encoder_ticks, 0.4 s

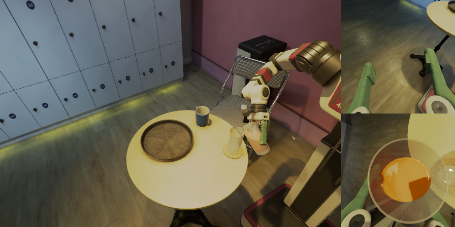R joints -39 52 127 -104 44 11, 236 -220 931, 44 53 -72, -4 -80 -60, 64. L joints 4 39 70 -79 56 -64, 480 296 919, 61 -62 -50, -56 -78 28, 100. Torso joints 825. Camera 785 139 1620, -31 -69 -66, -88 47 -8
1603,2639,3491,863,2545,2175,64,2097,2487,2849,1148,2682,1319,100,825

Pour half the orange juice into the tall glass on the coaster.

1599,2642,3490,873,2538,2170,52,2097,2487,2849,1148,2682,1319,100,825
